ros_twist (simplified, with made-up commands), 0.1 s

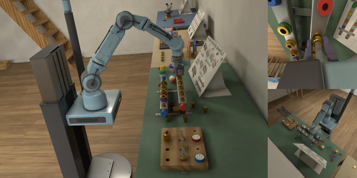R 577 104 959, -1 0 -100, 95 30 0, 26. Base. Camera 538 -1337 1591, -15 89 -44, 99 11 -11

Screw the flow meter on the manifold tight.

twist: {linear: {x: -0.003, y: -0.001, z: -0.005}, angular: {x: 0.00, y: -0.03, z: -0.11}}
gripper: {position: 0.000}
cmd_vel: {linear: {x: 0.000, y: 0.000}, angular: {z: 0.00}}
